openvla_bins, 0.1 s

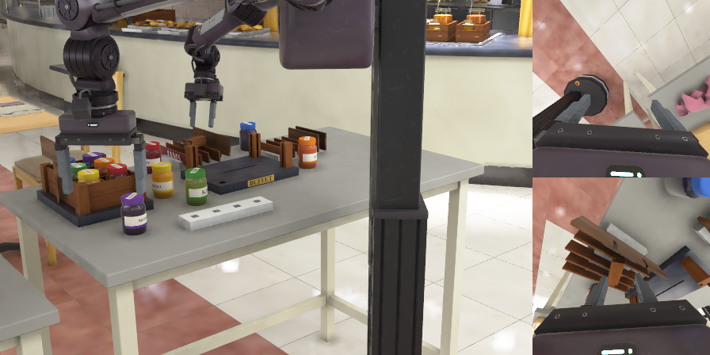R -198 -167 2174, -6 99 -8, 98 5 -21, 48. L -262 14 1142, 2 96 29, -99 -1 10, 110. Base. Camera 586, -2 -96 -29

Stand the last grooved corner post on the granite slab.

126 129 128 121 146 136 112 128 128 128 128 128 128 255 128 128 128
